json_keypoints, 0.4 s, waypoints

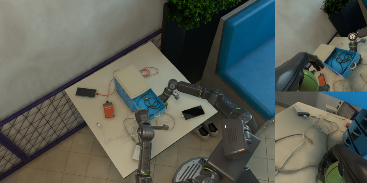R 546 -122 -4, -26 16 -95, 49 87 1, 0, tips 18 38 106, 19 50 108, 6 44 70, -10 40 62, -21 39 56. L 500 127 348, 19 -18 -97, -70 66 -26, 44, tips 15 -17 124, 23 -76 125, 6 -76 125, -10 -41 66, -21 -39 60. Base. Camera 83 658 1812, 33 -38 -86, -78 -63 -2
{"right": {"points": [577.5, -141.2, 109.8, 540.9, -130.7, -4.5, 550.7, -113.3, -4.2], "thumb": [17.8, 37.7, 106.0], "index": [19.2, 50.4, 107.8], "middle": [6.5, 43.6, 70.2], "ring": [-9.7, 40.1, 62.4], "little": [-21.0, 39.4, 56.4]}, "left": {"points": [477.3, 147.6, 464.2, 477.9, 147.7, 340.0, 522.9, 105.3, 356.6], "thumb": [15.4, -17.1, 124.0], "index": [23.4, -75.9, 125.1], "middle": [6.4, -76.3, 125.2], "ring": [-9.6, -40.6, 66.3], "little": [-21.3, -38.9, 60.0]}, "base": [0.0, 0.0, 0.000]}

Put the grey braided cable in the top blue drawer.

{"right": {"points": [577.2, -140.8, 116.1, 540.5, -130.4, 1.9, 550.3, -112.9, 2.1], "thumb": [18.8, 46.4, 102.0], "index": [21.3, 42.7, 102.9], "middle": [6.5, 43.7, 65.7], "ring": [-9.7, 40.6, 57.8], "little": [-20.6, 39.9, 53.2]}, "left": {"points": [477.6, 147.7, 464.1, 478.2, 147.7, 339.9, 523.1, 105.5, 356.5], "thumb": [15.3, -17.3, 124.0], "index": [23.8, -76.2, 124.7], "middle": [6.4, -76.9, 125.3], "ring": [-9.7, -40.7, 66.0], "little": [-21.0, -39.0, 59.1]}, "base": [-0.1, 0.2, 0.000]}
